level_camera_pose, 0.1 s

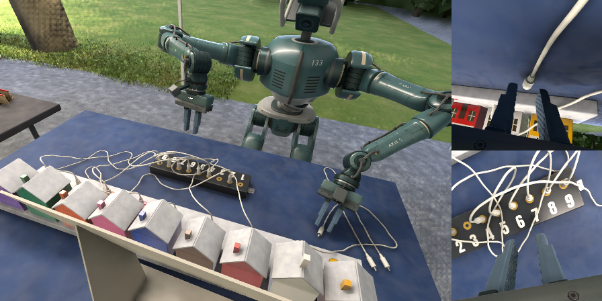R -85 426 653, -11 98 -18, -89 -1 45, 24. L 326 569 403, -44 68 -58, 80 0 -60, 24. Base. Camera 597, 4 62 79, 100 -7 0
R479607413489598482411499545024 L582642351456568442580500440024 B500500500

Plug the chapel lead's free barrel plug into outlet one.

L582645351456568441580500440024
